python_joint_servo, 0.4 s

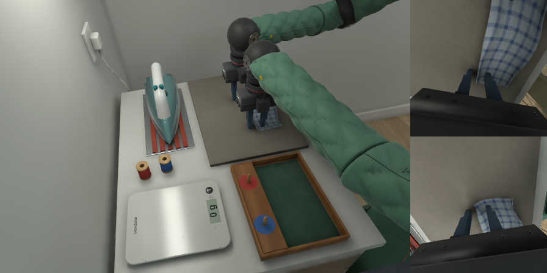R joints 15 45 -22 108 -132 101 118, 657 -407 26, 0 -1 -100, -100 -2 0, 33. L joints 57 2 -83 85 57 -92 -9, 650 -265 26, 0 0 -100, -100 -2 0, 28. Torso joints 785. Base. Camera 867 286 566, -8 -70 -71, -98 18 -6
right.servo_j([0.263, 0.792, -0.388, 1.892, -2.309, 1.769, 2.053])
right.gripper.move(0.033)
left.servo_j([0.998, 0.037, -1.452, 1.482, 0.989, -1.598, -0.151])
left.gripper.move(0.028)
torso.move(0.785)
base.move(0.000, 0.000, 0.000)

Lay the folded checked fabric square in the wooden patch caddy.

right.servo_j([0.248, 0.798, -0.383, 1.905, -2.308, 1.761, 2.059])
right.gripper.move(0.014)
left.servo_j([0.993, 0.042, -1.456, 1.497, 0.978, -1.594, -0.142])
left.gripper.move(0.014)
